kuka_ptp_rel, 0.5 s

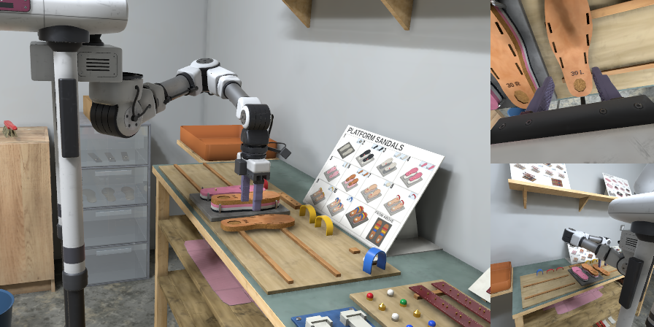R joints -38 105 93 131 80 78 -94, 559 -167 82, 0 1 -100, 3 -100 -1, 65. Torso joints 654. Base. Camera 50 -1341 508, 37 90 -25, 93 -37 6

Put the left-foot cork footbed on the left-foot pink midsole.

PTP_REL {A1 1.17, A2 -0.16, A3 0.73, A4 -0.32, A5 0.44, A6 -0.26, A7 -1.33}
